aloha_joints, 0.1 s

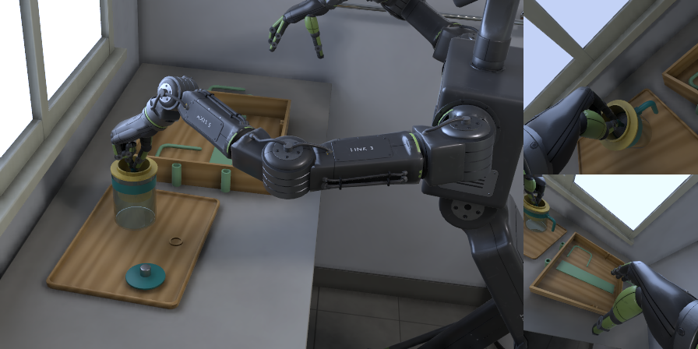R joints 98 55 -67 121 -105 97 -119, 445 -208 308, 0 0 -100, 100 0 0, 96, tips 15 -12 123, 21 106 124, 4 106 125, -13 107 122, -28 104 102. L joints 82 25 -73 59 56 -65 36, 698 183 154, 2 -1 -100, -100 -1 -2, 0, tips 14 -40 124, 17 -52 125, 7 -44 66, -10 -42 59, -21 -41 53. Torso joints 442. Camera 118 1432 991, 20 -83 -53, -96 -27 6
[1.423, 0.438, -1.271, 1.025, 0.973, -1.139, 0.624, 0.00, 0.014, -0.040, 0.124, 0.017, -0.052, 0.125, 0.007, -0.044, 0.066, -0.010, -0.042, 0.059, -0.021, -0.041, 0.053, 1.705, 0.959, -1.169, 2.105, -1.831, 1.690, -2.069, 1.00, 0.015, -0.012, 0.123, 0.021, 0.106, 0.124, 0.004, 0.106, 0.125, -0.013, 0.107, 0.122, -0.028, 0.104, 0.102, 0.442]

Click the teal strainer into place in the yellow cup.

[1.407, 0.431, -1.274, 1.009, 0.969, -1.126, 0.620, 0.01, 0.016, -0.052, 0.120, 0.019, -0.040, 0.121, 0.007, -0.044, 0.064, -0.011, -0.042, 0.058, -0.021, -0.041, 0.053, 1.705, 0.955, -1.171, 2.098, -1.832, 1.690, -2.072, 1.00, 0.015, -0.012, 0.123, 0.021, 0.106, 0.124, 0.004, 0.106, 0.125, -0.013, 0.107, 0.122, -0.028, 0.104, 0.102, 0.442]
